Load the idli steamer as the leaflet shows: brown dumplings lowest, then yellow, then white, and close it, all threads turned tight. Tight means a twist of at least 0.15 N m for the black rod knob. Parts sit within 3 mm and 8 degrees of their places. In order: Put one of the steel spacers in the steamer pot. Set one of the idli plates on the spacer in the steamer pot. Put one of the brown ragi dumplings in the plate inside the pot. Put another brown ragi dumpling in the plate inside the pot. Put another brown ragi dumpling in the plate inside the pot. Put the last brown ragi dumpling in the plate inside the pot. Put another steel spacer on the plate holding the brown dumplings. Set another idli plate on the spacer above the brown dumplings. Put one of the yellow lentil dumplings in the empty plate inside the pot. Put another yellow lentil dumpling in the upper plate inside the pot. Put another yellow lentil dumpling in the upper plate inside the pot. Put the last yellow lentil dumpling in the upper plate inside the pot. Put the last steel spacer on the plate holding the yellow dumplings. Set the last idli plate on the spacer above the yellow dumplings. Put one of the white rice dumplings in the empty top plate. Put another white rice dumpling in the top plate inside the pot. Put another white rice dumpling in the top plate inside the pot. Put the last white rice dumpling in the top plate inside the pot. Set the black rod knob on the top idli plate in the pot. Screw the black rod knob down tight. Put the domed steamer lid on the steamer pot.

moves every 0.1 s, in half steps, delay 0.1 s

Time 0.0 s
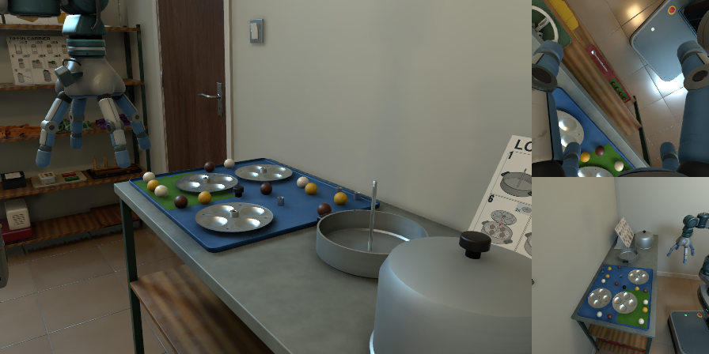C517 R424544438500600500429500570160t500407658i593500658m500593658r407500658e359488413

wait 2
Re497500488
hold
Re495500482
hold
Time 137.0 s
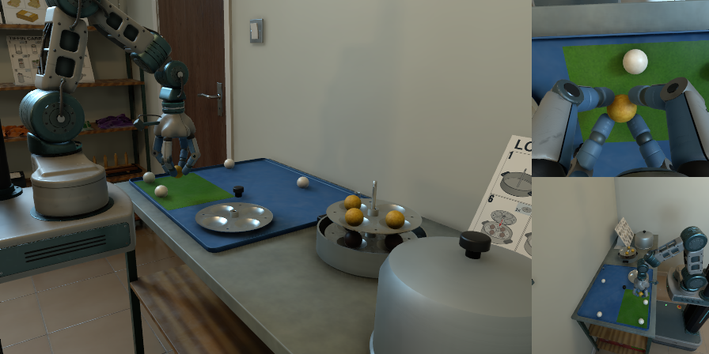C517 R439581540500600502524498597029t500477657i526500657m500525657r476500657e393473503

R595476444502500498500
R595476444502500498500
R595478444500500496500
R595478444500500496500
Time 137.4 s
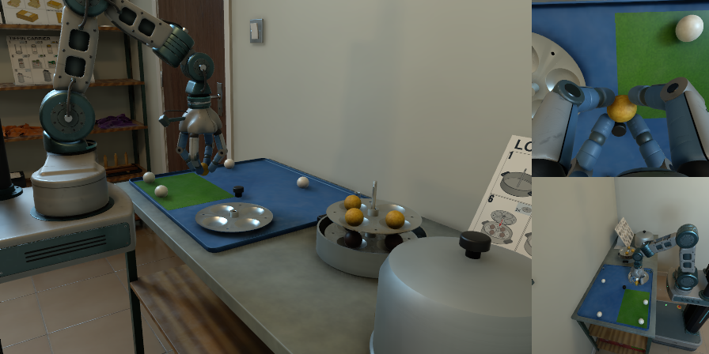C517 R459576529502600504523496597028t500478657i526500657m500525657r476500657e401473501

R595478444500500496500
R595478444500500496500
R593480444500500496500e554512494
R593480444502498494500
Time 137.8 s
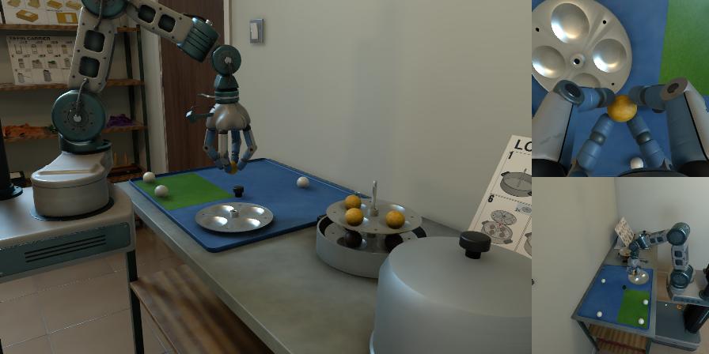C517 R479572517504600504522495597028t500478657i526500657m500525657r477500656e412474500

R593478444
R595476444500500496500
R595478446498500496500
R595478446500500494500i494501498r504501499
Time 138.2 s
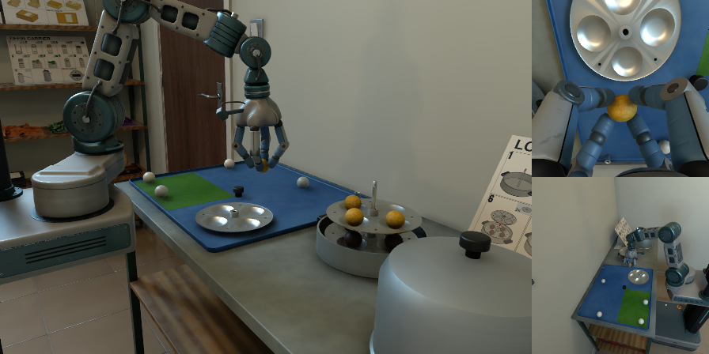C517 R499567505507600504521495598028t500478657i526500657m500525657r477500656e425476498

R595478444500500494500
R595480444500500494500
R595480444e571528477
R595478444498500496500e573530477
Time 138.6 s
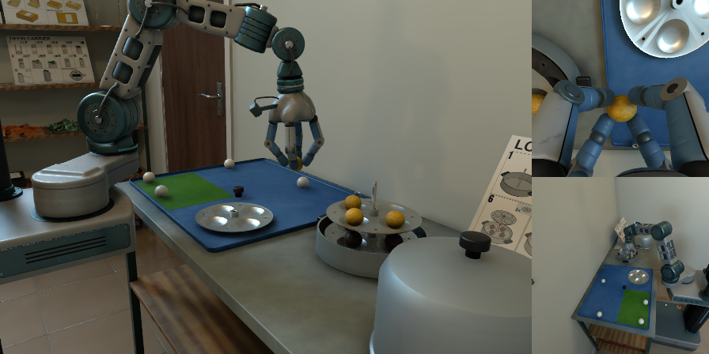C517 R519562493510599504521494598028t500478657i525500657m500525657r477500657e441479494

R593478444498498494500
R595480444
R595480444500500496500
R595480444500500494500
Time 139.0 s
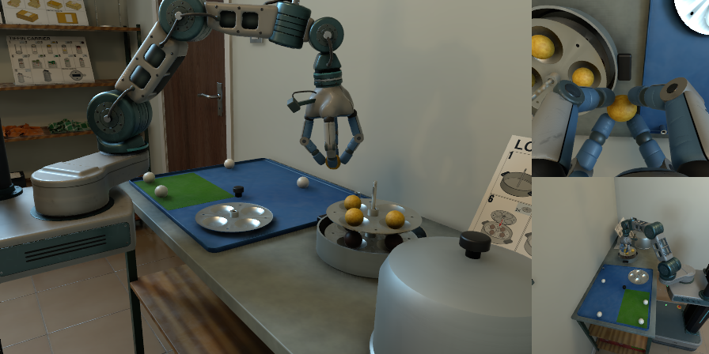C517 R539558482512599502520495598028t500478657i525500657m500525657r477500657e457485489

R593482444
R587488448498500496500
R577492455498500496500
R560498466t500503499i495501498m501494497r504501498
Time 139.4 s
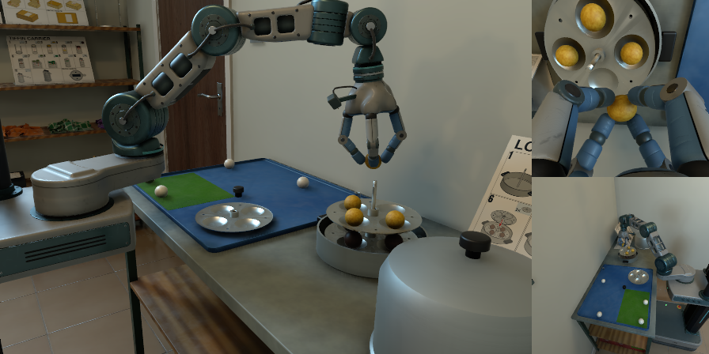C517 R558555470514599501520496598028t500478657i525500657m500525657r477500657e475492480

R542504475
R525506484
Rt500502499i495501498m501495498r503501499
R502500500
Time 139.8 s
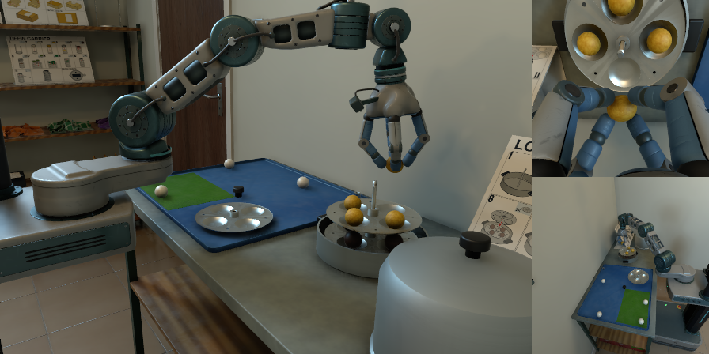C517 R566555466515599501520496598028t500478657i525500657m500524657r477500657e485497474

R500500500500500498500
Ri496501498r503501499
Rr503501499
R498502500r503501499
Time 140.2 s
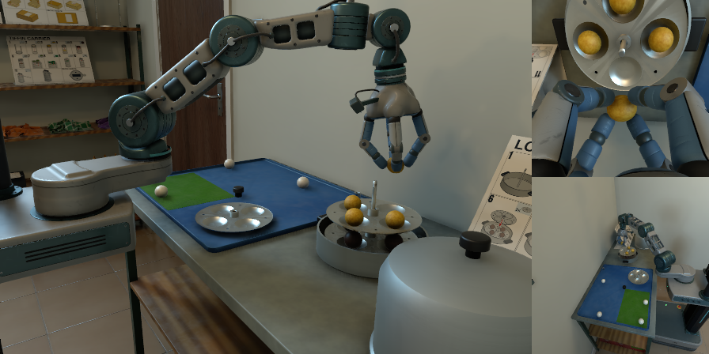C517 R566555466516599501520496598028t500477657i525500656m500524657r477500657e485497474

R500518498500500506500i496501499m501496499r503501499
R502536498499500512500
R504560498499500512500
R502574502501498508500e522540503
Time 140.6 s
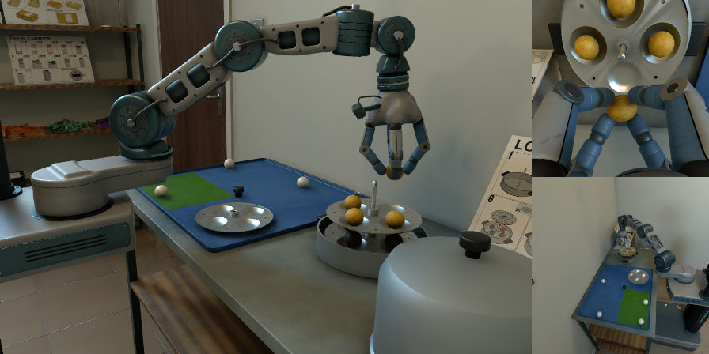C517 R566560465510599500520497598028t500478657i526500657m500525657r477500657e487500473

R500572502501498508500e518540503
R500562500499500510500
R502546498499500510500
R500532500499500508500
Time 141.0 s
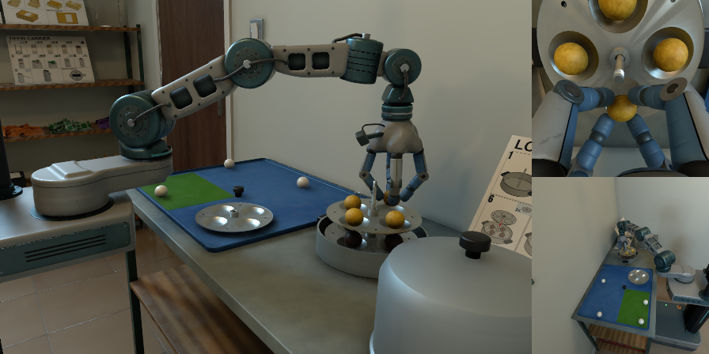C517 R566575466503600500519499598028t500478657i526500657m500525657r477500657e492507474

R500516500
hold
hold
Rt500501500i496501499m501496499r502501500
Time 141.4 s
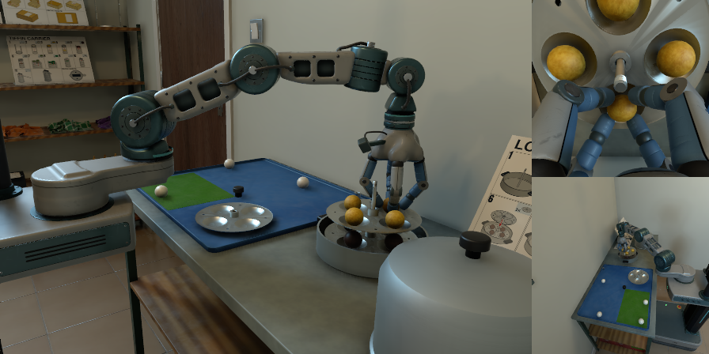C517 R566578465501600500519500598028t500478657i526500657m500525657r477500657e494510474

Ri499500500m500499500r501500500
Rt500499500i501500500m500501500r499500500
Rt500497500i503500500m500503500r497500500
Rt500495500i505500500m500505500r495500500
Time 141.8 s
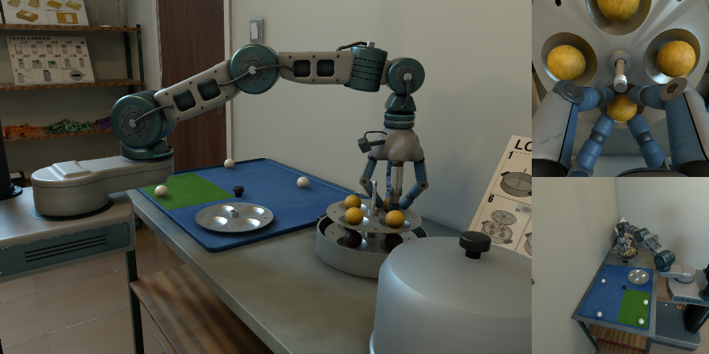C517 R566578465501600500519500598030t500477658i527500657m500526658r476500657e494510474

Rt500492500i507500500m500506500r494500500
Rt500495500i504500500m500504500
Ri501500500
R500496500
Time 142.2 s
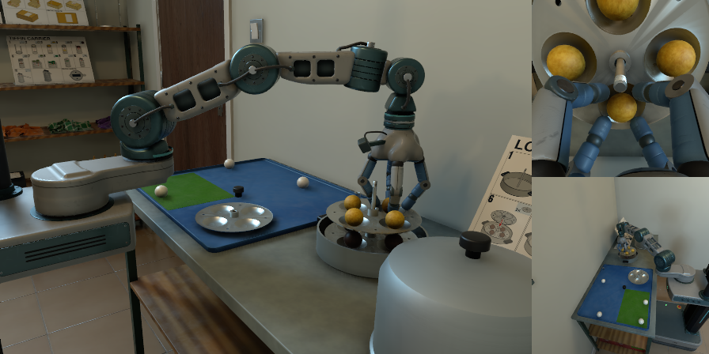C517 R566578465501600500519500598043t500469658i532500657m500531658r470500657e494510474

R498478502500500498500r499500500
R499458510502500494500
R497454542501496492500
R497464574502492494500
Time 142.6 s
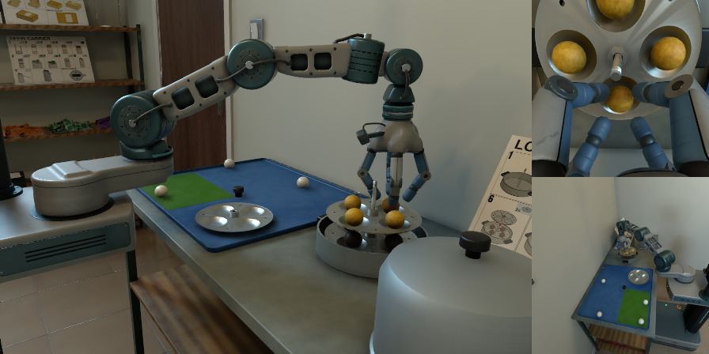C517 R566572467504600500519499598043t500469658i531500657m500531658r469500657e492508474

R496482598500490496500
R497496602500488500500
R497506606500486502500
R499512606500486502500
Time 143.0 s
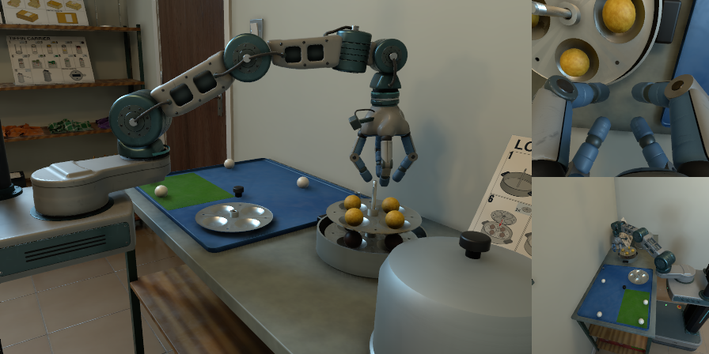C517 R565569487505600501511498599043t500469658i531500657m500531658r469500657e489505483

R497514606500486502500
R495516607500486500500e505524550
R497520604502486498500e501528546
R497522604502486496500
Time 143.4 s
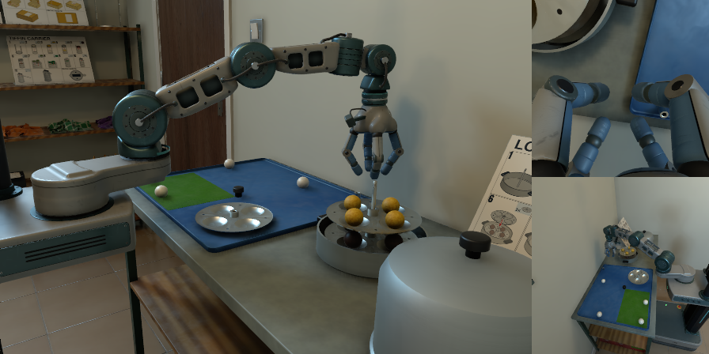C517 R564572510504600501501499600043t500469658i531500657m500531658r469500657e491509494

R497526600502488496500
R496532594502488498500
R497536580502490498500
R500536562502492498500
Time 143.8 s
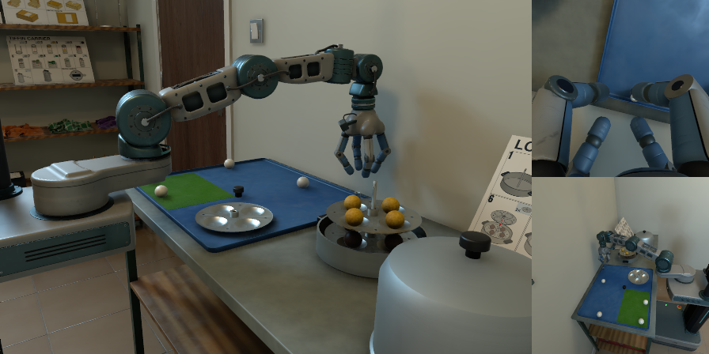C517 R563578530506600502492498600043t500469658i531500657m500531658r469500657e492516503

R501534540502494498500
R501530520502496498500
R500518506
hold
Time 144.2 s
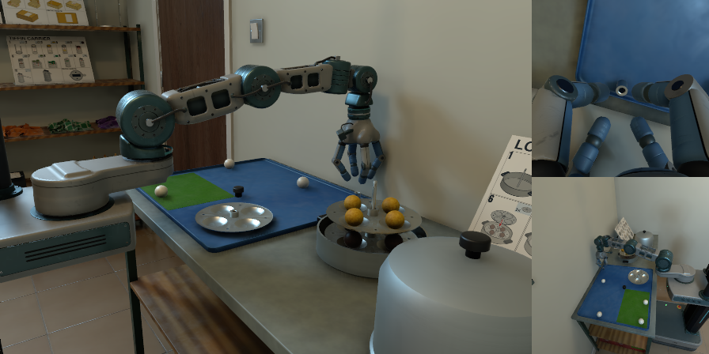C517 R563585538507600503488497599043t500469658i531500657m500531658r469500657e493522507

hold
R502516500t500505500i496500500m500495500r505500500
R502534502
R502546500t500505500m500495500r505500500
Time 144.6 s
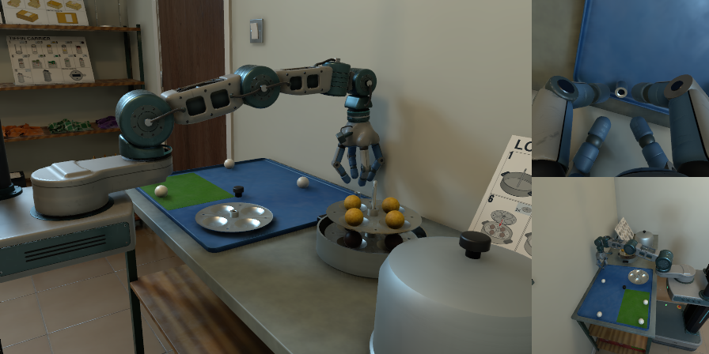C517 R563587538507600504488497599039t500472658i530500657m500529658r471500657e492522507

R502544500i496500500m500497500r503500500
R500536500t500503499i497500499m500495499r504500499
R500526500t500500499i498500501m500499500r501500500e496510502
R500514500t500499500e498506502
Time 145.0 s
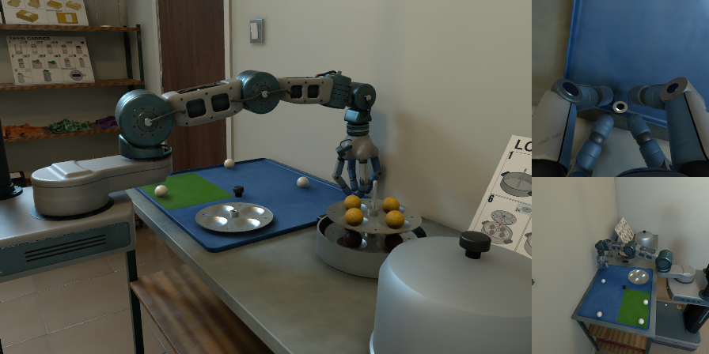C517 R564596538507600504488497599030t500476657i526500657m500524657r475500657e493525507

Rt500499500e498504502
R500500500i499500500
hold
hold
Rt500504500i494500500m500495500r504500500
